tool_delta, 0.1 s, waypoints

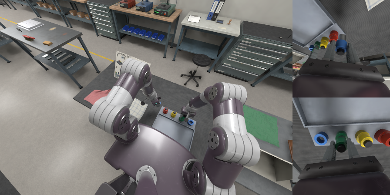R 313 769 297, 0 100 0, -94 0 33, 36. L 94 702 386, 37 93 10, -27 0 96, 36. Base. Camera 854, 0 85 53, 100 0 0

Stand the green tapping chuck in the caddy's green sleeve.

R500500504500500500488 L500500499500500500488 B500500500
